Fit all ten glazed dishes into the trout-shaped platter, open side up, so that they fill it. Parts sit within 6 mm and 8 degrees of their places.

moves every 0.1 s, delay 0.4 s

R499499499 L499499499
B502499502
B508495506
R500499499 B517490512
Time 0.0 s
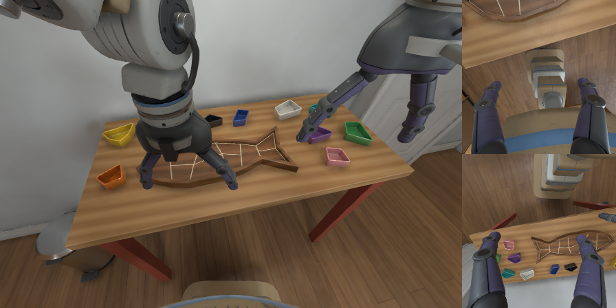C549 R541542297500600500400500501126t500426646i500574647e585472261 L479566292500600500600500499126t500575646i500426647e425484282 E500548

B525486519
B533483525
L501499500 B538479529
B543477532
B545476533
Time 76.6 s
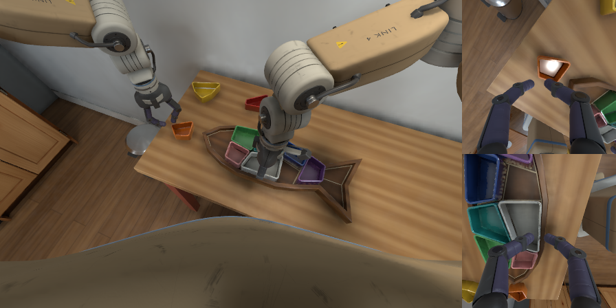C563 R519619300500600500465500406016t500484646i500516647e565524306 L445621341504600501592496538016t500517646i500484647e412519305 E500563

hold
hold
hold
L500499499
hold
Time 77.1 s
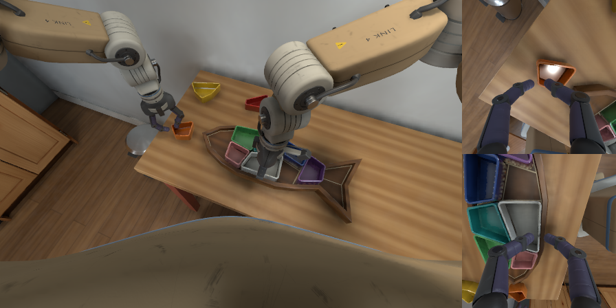C563 R519619300500600500465500406016t500484646i500516647e565524307 L446627342504600502592496539016t500517646i500484647e412527306 E500563

hold
hold
hold
L501498498
hold
L501498498
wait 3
L500503499
L499509500499500499500
L499514499
L500515499t500495500i500505500
L500513499
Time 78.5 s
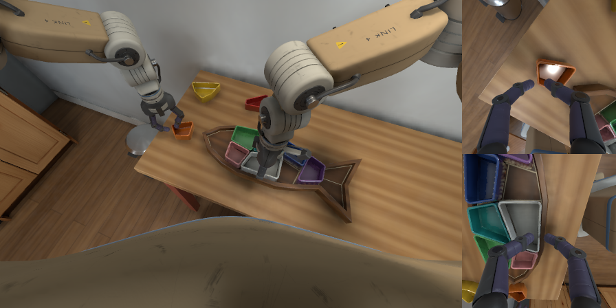C563 R519619300500600500465500406016t500484646i500516647e565524307 L446627342504600503592496539016t500517646i500484647e412527306 E500563

L500508499t500495500i500506500
L500503498t500495500i500506500
Lt500495500i500506500
Lt500495500i500506500
Lt500495498i500508496
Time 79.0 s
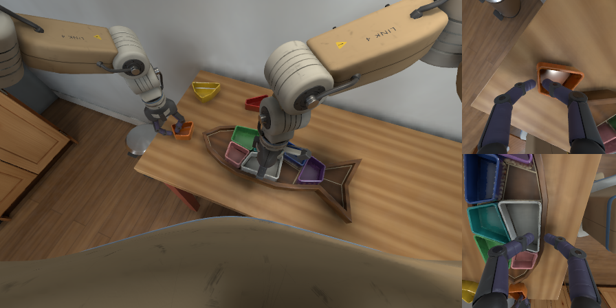C563 R519619300500600500465500406016t500484646i500516647e565524307 L445635342505600501592495539007t500512646i500489647e414532306 E500563

Lt500484491i500525485
L501499499t500474483i500538472
Lt500471480i500541468
Lt500471481
hold
L500497499t500472482
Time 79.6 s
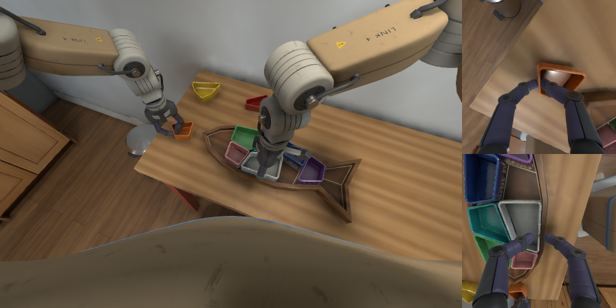C563 R519619300500600500465500406016t500484646i500516647e565524307 L445635342505600502592495539000t500508646i500493646e414533306 E500563

L500491499
L500483498
L500470497
L500461494
L498463484
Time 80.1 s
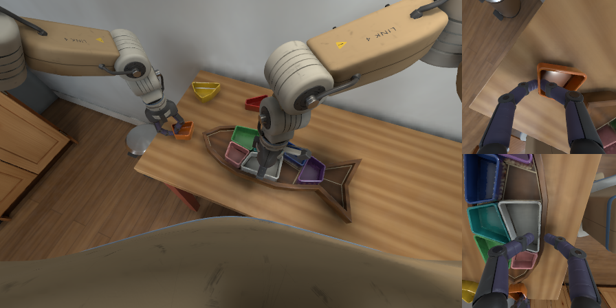C563 R519619300500600500465500406016t500484646i500516647e565524307 L446636342505600501592495539000t500507645i500493646e414533306 E500563

L496475476
L497486478
L498494485
L500498492
hold
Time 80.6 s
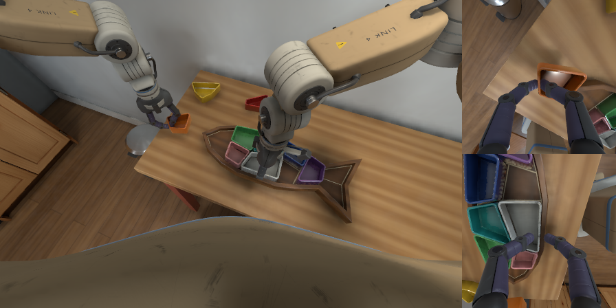C563 R519619300500600500465500406016t500484646i500516647e565524306 L445622339505600502592495539000t500507645i500493646e408523304 E500563

hold
hold
B500500499
B500497493
B501492482
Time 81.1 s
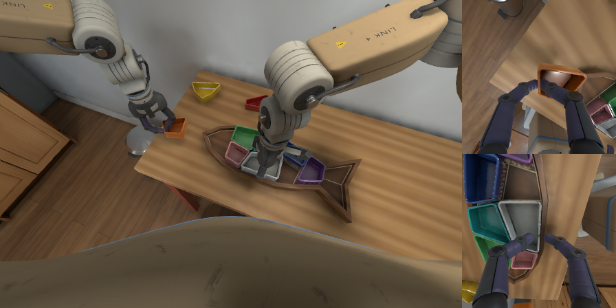C563 R519619301500600500465500406016t500484646i500516647e565524307 L444619333505600502592495539000t500507645i500493646e404520303 E500563

B502486468
B502481455
B502475443
B502471433
B502468427
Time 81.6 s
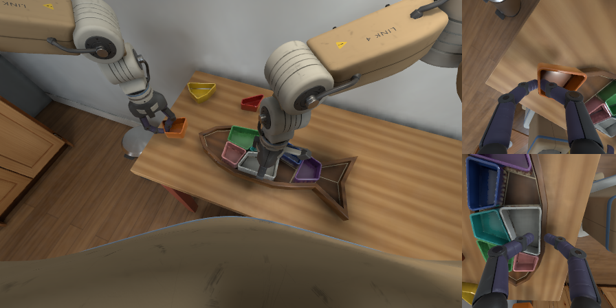C563 R519619301500600500465500406016t500484646i500516647e565524307 L444619333505600502592495539000t500507645i500493646e404520302 E500563

B501467423
B501465419
B502466420
B502467423
B502469429
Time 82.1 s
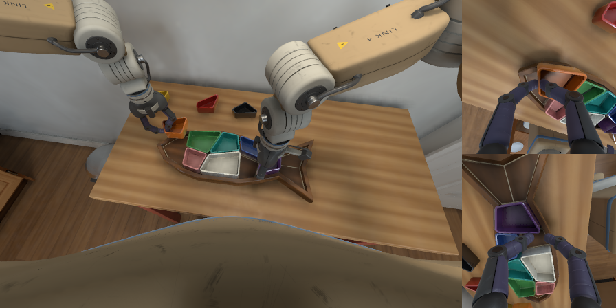C563 R519619300500600500465500406016t500484646i500516647e566524306 L444619333505600501592495539000t500507645i500493646e404520303 E500563

L500498498 B502473439
B502477448
B501483460
B501489474
hold
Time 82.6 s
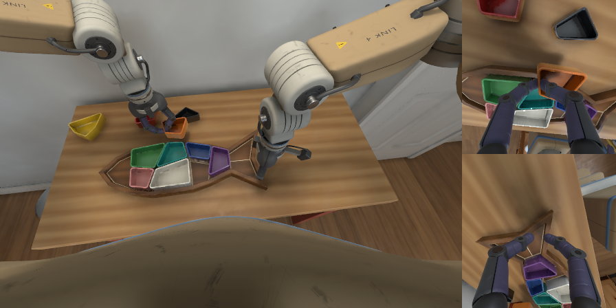C563 R519619300499600500465500406016t500484646i500516647e562524308 L444619333504600501592495539000t500507645i500493646e400520300 E500563

hold
hold
hold
hold
hold
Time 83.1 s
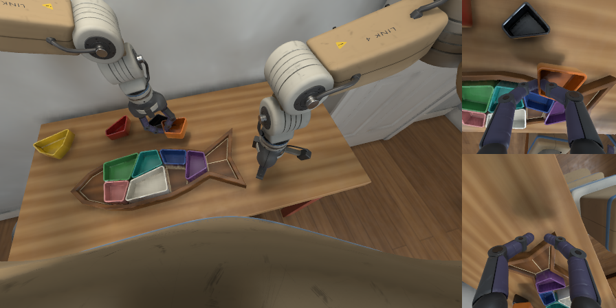C563 R519619300499600500465500406016t500484646i500516647e565524307 L444619333504600501592495539000t500507645i500493646e403520303 E500563

L502498496500497500500
L503498492500492500500
L506498483500482500500
L509499474500472500500
L513499466500463500500
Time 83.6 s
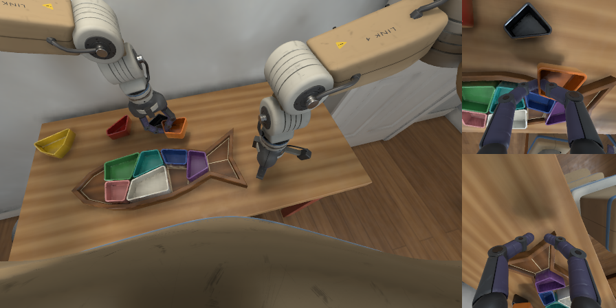C563 R519619301500600500465500406016t500484646i500516647e565524307 L444619333505600502592495539000t500507645i500493646e404520303 E500563

L514498463500458500500
L514498462500457500500
L514498463500457500500e511504504
L515499461499456500500
L515498462499456500500e522499505
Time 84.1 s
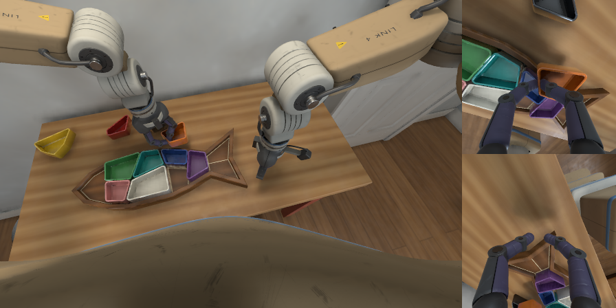C563 R519619300500600500465500406016t500484646i500516647e565524307 L448619321503600503566495575000t500507645i500493646e402522302 E500563

L514500463499458500500e527496505
L512498466499461501500
L511497472500467500500e524498504
L508499478500475500500e519495503
L504499487499485500500e515492500
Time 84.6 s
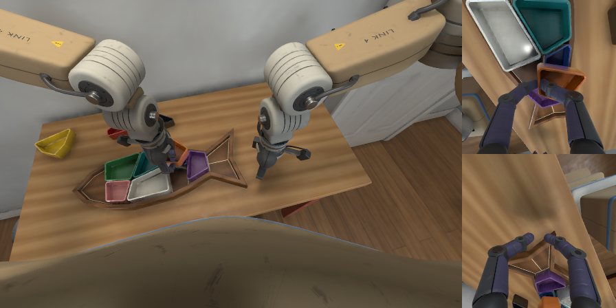C563 R519618300500600500465500406016t500484646i500516647e565523307 L455618303500600505496495600000t500507645i500493646e408524305 E500563

L502499493499492500500
L501498497
L501498498500499500500
hold
hold
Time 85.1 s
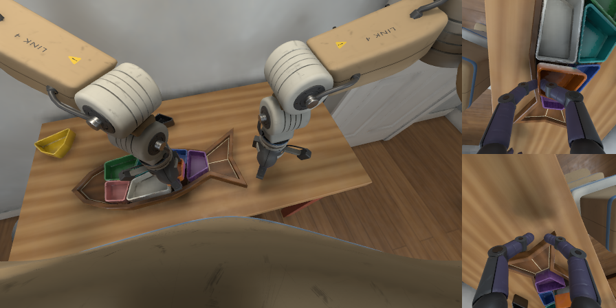C563 R519619301500600500465500406016t500484646i500516647e565524307 L459619292498600504452495588000t500507645i500493646e419521306 E500563

hold
L500502499
L499505499
L499509499
L500513500500499500500
L501516500
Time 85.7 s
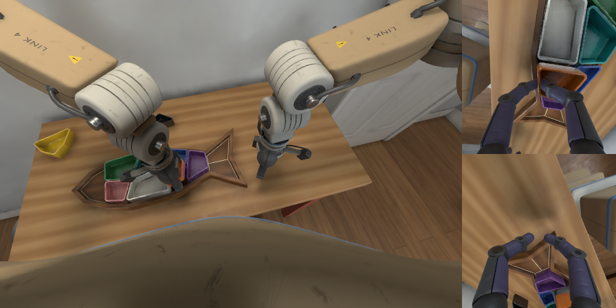C563 R519619301500600500465500406016t500484646i500516647e565524307 L459618292498600504452496587000t500507645i500493646e419521306 E500563

L500516499
L500514498
L500511499
L500507499
L500503499t500478487i500533478
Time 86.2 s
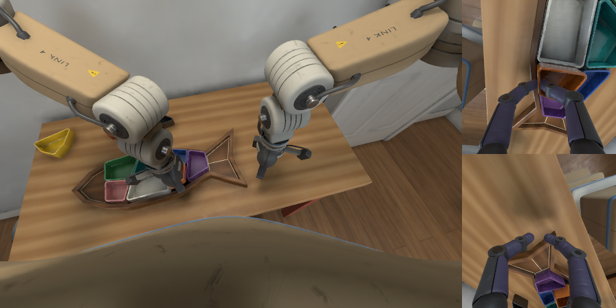C563 R519619301500600500465500406016t500484646i500516647e565524307 L459626292498600503451496587000t500507645i500493646e420528307 E500563

Lt500492496i500512494
Lt500501500i500499500
L501498499t500503500i500497500
Lt500505500i500495500
L500498499t500506500i500494500
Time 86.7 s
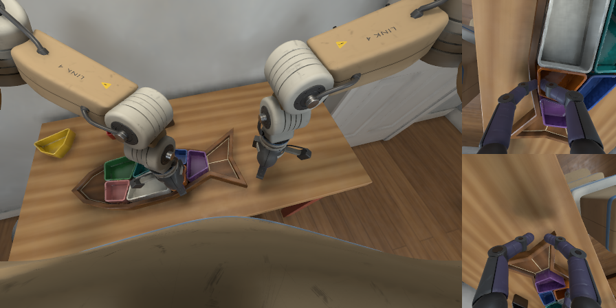C563 R519619301500600500465500406016t500484646i500516647e565524307 L459630292498600504451496587000t500507645i500493646e420531307 E500563

hold
Lt500502500i500497500
hold
R501499499 L501497498t500501500i500498500
R505499499 L501490498
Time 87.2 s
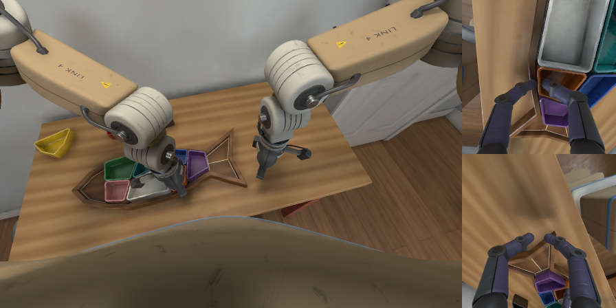C563 R519619301500600500465500406016t500484646i500516647e565524307 L459630292498600504451496587010t500514646i500488646e420531307 E500563

R513499499 L500483499
R531498499 L499477500
R549498500 L495476500
R559499501 L483483504500497500500
R561500500 L468492509500494501500
R551499500e548495483 L450498514500491501500e447493486
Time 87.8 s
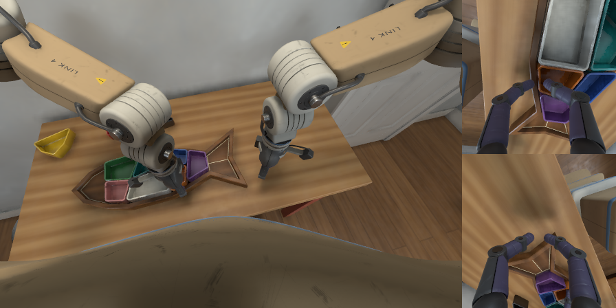C563 R522619301500600500465500406016t500484646i500516647e571524307 L459626292498600504451496587015t500516646i500484647e419526307 E500563

R539498499500500499500e534494485 L438499518501489501500
R523498500e520498490 L432499520501488501500
R511499499 L431500520501487501500
R504499499 L431500520501487501500
L432499520501488502500
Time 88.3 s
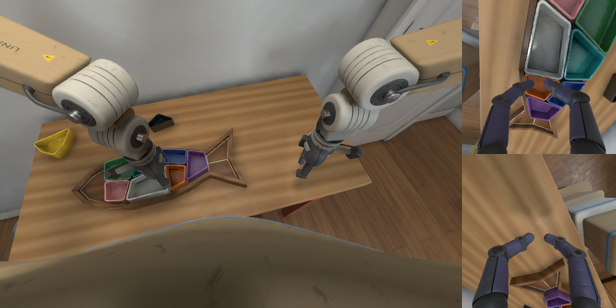C563 R548619301499600500465500406016t500484646i500516647e594523301 L446620296497600504445495583016t500516646i500484647e404522303 E500563

L431499520501488502500
L432498520501487502500e470508466
L431498520501487502500e479507473
L433498520501488502500
L434498521502488502500
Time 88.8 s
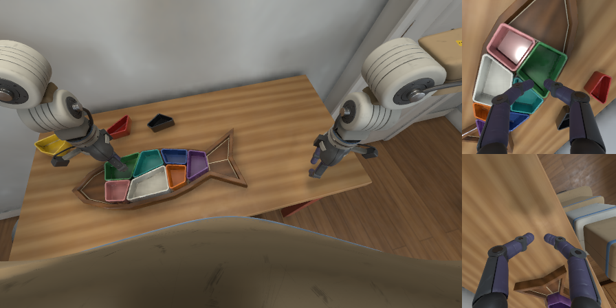C563 R555619301500600500465500406016t500484646i500516647e601522298 L412621307495600504428494569016t500516646i500484647e375522285 E500563

L436498520502488502500
L441499518502489502500
L449501516501490502500
L463508512501493502500
L479515507501496502500
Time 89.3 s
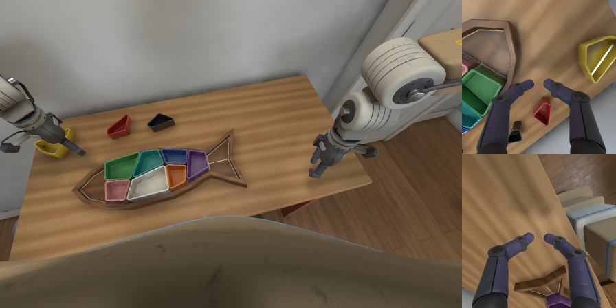C563 R555619302500600500465500406016t500484646i500516647e601522298 L373620319493600504413492550016t500516646i500484647e364525271 E500563

L492515503
L498510501
L501504500
hold
hold
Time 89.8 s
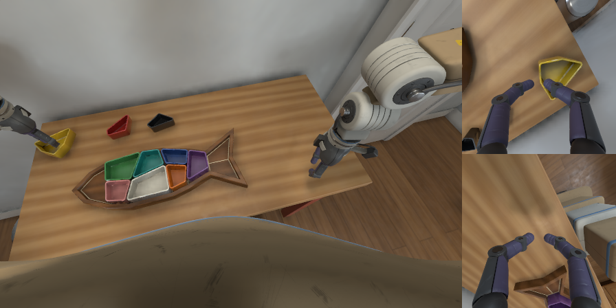C563 R555619301500600500465500406016t500484646i500516647e601522298 L353625325491600503408490538016t500516646i500484647e366529275 E500563

hold
hold
hold
hold
L502498499
hold
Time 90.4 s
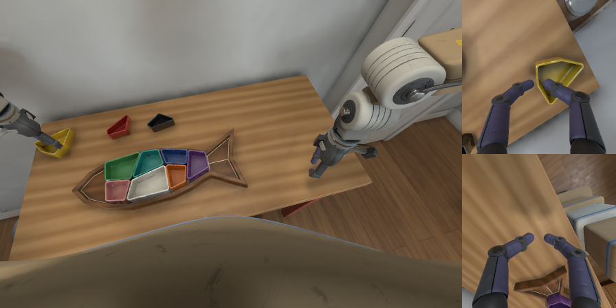C563 R555619301500600500465500406016t500484646i500516647e601522298 L352627325490599504408490538016t500516646i500484647e366530276 E500563

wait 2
L501503499500499500500
L501509499
L501513499
L502514500t500496500i500505500
L501512499
L501508499t500496500i500505500
L501503499t500496500i500505500
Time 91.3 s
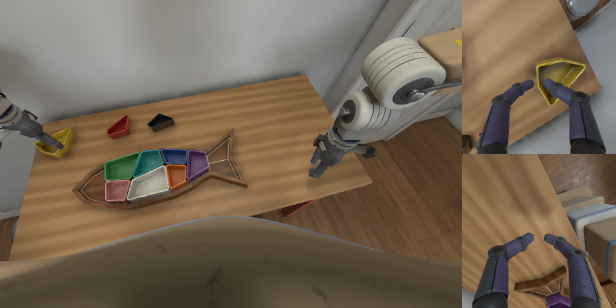C563 R555619301500600500465500406016t500484646i500516647e601522298 L352630326490599504408490537016t500516646i500484647e367532277 E500563

Lt500496500i500505500
Lt500496500i500505500
Lt500496501i500501500
Lt500490495i500516492
Lt500480488i500532480
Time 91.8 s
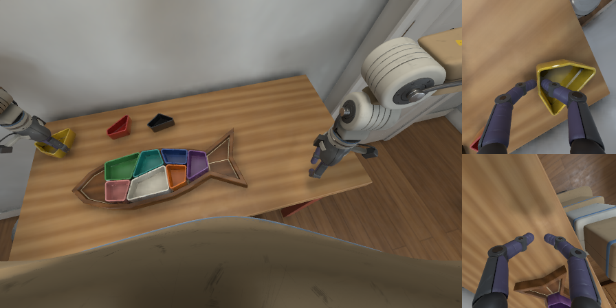C563 R555619301500600500465500406016t500484646i500516647e601522298 L352635326490599504408490537006t500511646i500489647e368535278 E500563

Lt500472480i500542467
Li500540469
Li500540470
L501496498t500473482
L501490498
L501481499
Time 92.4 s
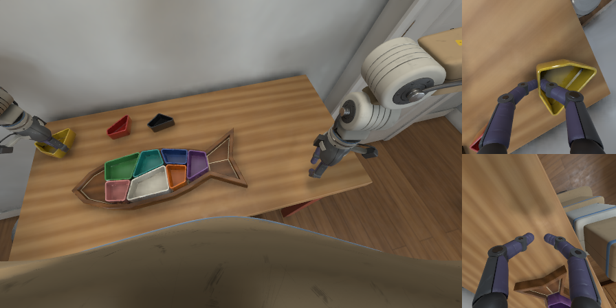C563 R555619301500600500465500406016t500484646i500516647e601522298 L352636326491599504408490537000t500507645i500493646e368535278 E500563

L502468499
L503459497500502500500
L508463491500510501500
L514474483500519501500
L520487475500530500500
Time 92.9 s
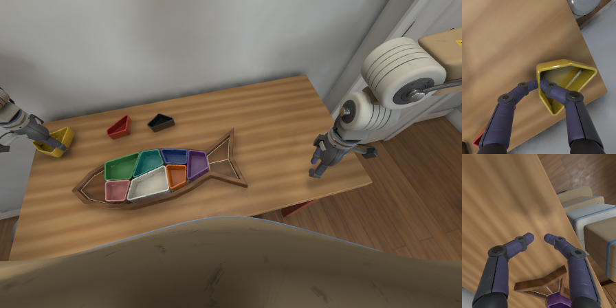C563 R555619301500600500465500406016t500484646i500516647e601522298 L352632326491599504408490537000t500507645i500493646e368533277 E500563

L525495470500537499500
L528498467500541500500
L530498466500543500500
L529498467500543500500
L529498467499542500500
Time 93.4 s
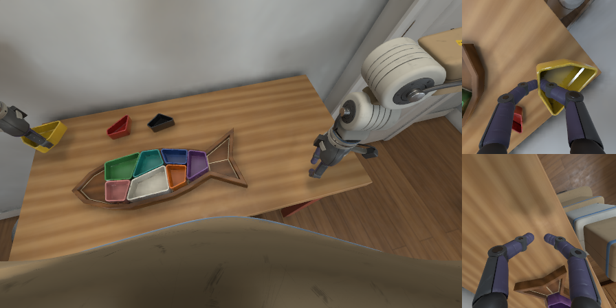C563 R555619301500600500465500406016t500484646i500516647e601522298 L358618319492599507424489564000t500507645i500493646e360526263 E500563

L529498466499543500500
L529498467500543499500
L527498468500541499500
L526498469500538499500
L521498475499531500500
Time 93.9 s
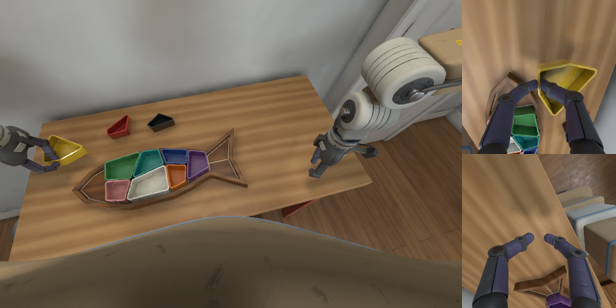C563 R555619302500600500465500406016t500484646i500516647e601522298 L373618302498599511489489599000t500507645i500493646e355529248 E500563

L515498482499523500500
L510498489500515499500
L506499494500507499500
hold
hold
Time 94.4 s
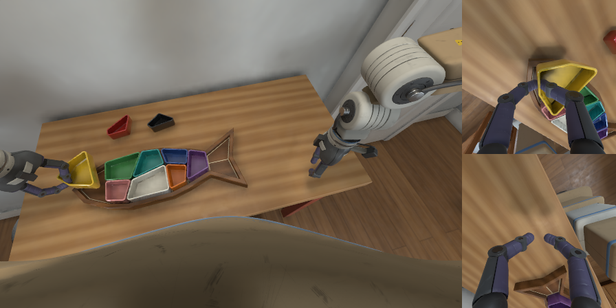C563 R555619302500600500465500406016t500484646i500516647e601522298 L384618289504599510547489587000t500507645i500493646e354532241 E500563

hold
hold
hold
L500500499
L500504499
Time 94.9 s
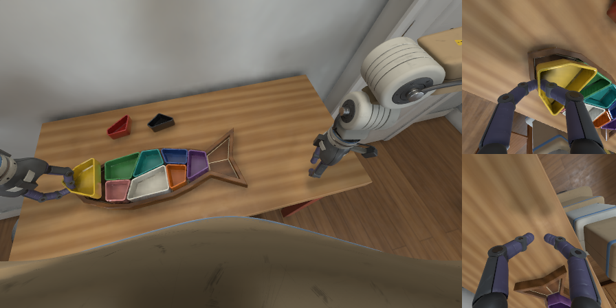C563 R555619302500600500465500406016t500484646i500516647e601522298 L387619286506599508559490580000t500507645i500493646e354532239 E500563

L500509499
L500513499
L500515499
L501515499
L501513499
L501510499
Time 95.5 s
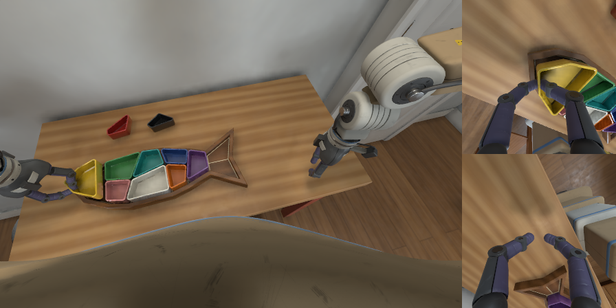C563 R555619302500600500465500406016t500484646i500516647e601522298 L387622286506599508559490580000t500507645i500493646e354532240 E500563

L501506498
L501503499t500479488i500532480
L501500499t500492497i500512495
Lt500501500i500499500
L501497499t500503500i500497500
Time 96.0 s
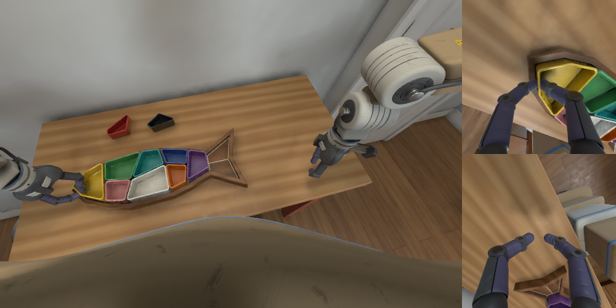C563 R555619302500600500465500406016t500484646i500516647e601522298 L387629286506599508559490580000t500507645i500493646e354533243 E500563

L501497499t500504499i500496499
L501497499
Li500498500
Lt500502501i500498501
Lt500502501i500498501
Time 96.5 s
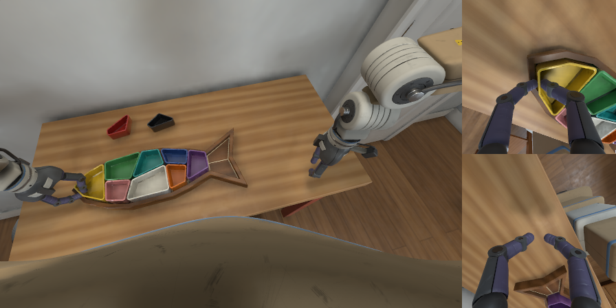C563 R555619302500600500465500406016t500484646i500516647e601522298 L387630286506599508559490580004t500510645i500490646e354533243 E500563

L501497499t500504501i500496501
L501490499
L501482499
L501476500
L502477505500497500500
L505484520499490500500
L509493538498481500500
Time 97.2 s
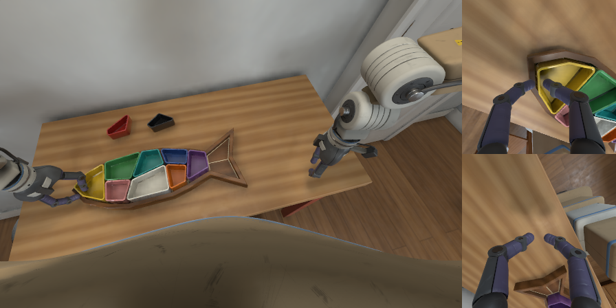C563 R555619302500600500465500406016t500484646i500516647e601522298 L387627286506599508559489580014t500516646i500485647e354533241 E500563

L513498555497472500500
L515498566497465500500
L516498572498462501500
L517498571498462501500
L516498565498465501500
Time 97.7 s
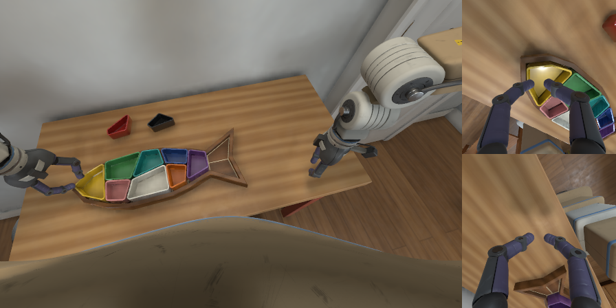C563 R555619302500600500465500406016t500484646i500516647e601522299 L388620294506600508547490588015t500516646i500484647e355530250 E500563

L513500556499470501500
L509508541499478502500
L505516524500486501500
L502516511501493501500
L500510503501497501500
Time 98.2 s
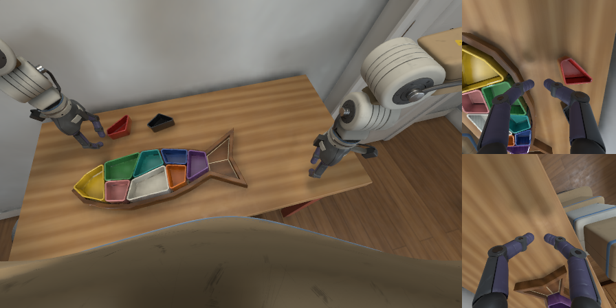C563 R555619301500600500465500406016t500484646i500516647e601522298 L396620332501600504481497598015t500516646i500484647e376528287 E500563

L500504499
hold
hold
hold
hold
